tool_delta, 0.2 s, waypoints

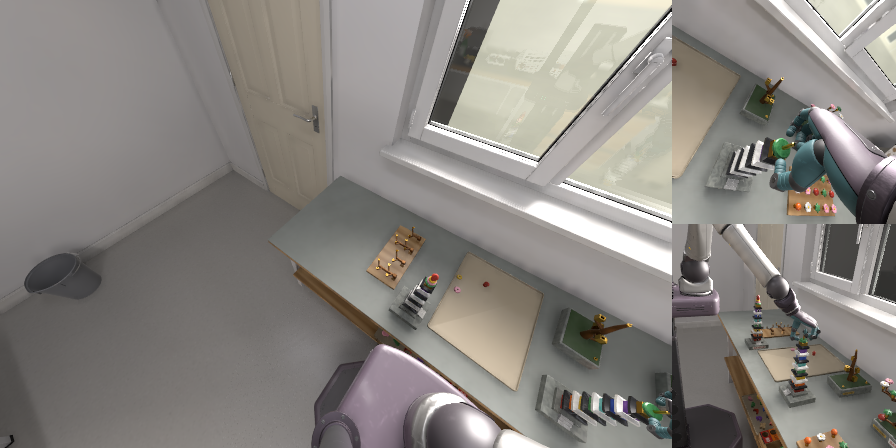R 722 668 -37, 4 100 0, 78 -3 62, 24, tips 16 20 106, 17 74 108, 6 44 74, -10 40 65, -21 39 59. Base. Camera 933, 0 80 60, 100 0 0

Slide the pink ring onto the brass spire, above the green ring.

R500502464500500500501t500499500i500500500m500500500r500500500l500500500 B500501500
